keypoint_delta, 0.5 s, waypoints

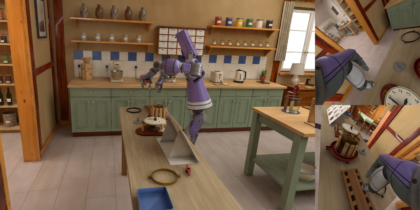R 42 565 2504, -4 100 -6, -54 -8 -84, 10, tips 15 29 124, 15 64 125, 6 44 74, -10 41 66. L -73 406 1917, 0 100 0, 92 0 -39, 21, tips 15 -22 124, 15 -72 125, 6 -43 74, -10 -40 66. Base. Camera 779, 1 27 96, 100 -5 0

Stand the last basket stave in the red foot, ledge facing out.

R472540551476492551463493578t500500500i500500500m500499499r500500500 L500500500504500498496500502t500500500i500500500m500500500r500500499
